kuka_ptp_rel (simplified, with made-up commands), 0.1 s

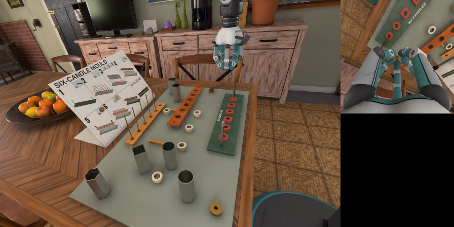R joints 20 25 118 0 37 -17, 493 -162 198, 0 -1 -100, 100 -6 0, 18, tips 0 -17 147, 17 -5 147, 10 14 147, -10 13 147, -16 -5 147. Torso joints 756. Base. Camera 275 525 455, 52 -64 -56, -82 -56 -12

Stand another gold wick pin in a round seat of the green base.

PTP_REL {A1 -2.14, A2 1.82, A3 -2.86, A4 0.02, A5 1.50, A6 -0.14}
GRIP(18.4)
